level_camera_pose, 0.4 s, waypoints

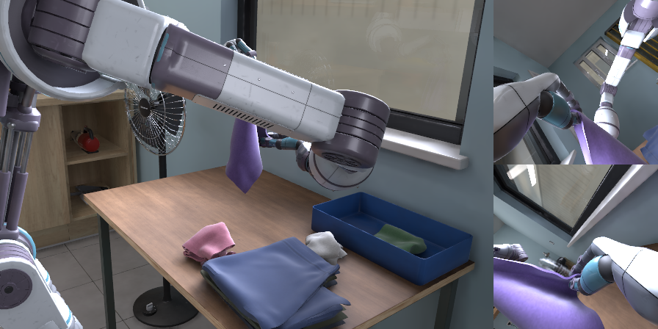R 68 374 1383, -92 0 38, 38 0 92, 0, tips 22 46 154, 31 66 156, 6 63 155. L 13 174 1340, 56 54 -63, -18 82 55, 0, tips 22 -48 154, 30 -68 156, 6 -65 155. Base. Camera 619, 1 31 95, 100 -2 0
R517594596408500538538500592000t500500500i500500500m500500500 L503544585556554437482582555000t500500500i500500500m500500500 B500500500

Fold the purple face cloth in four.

R519594594410503544544501590000t500516495i499487495m500495498 L502544587t500485494i499513495m500504498
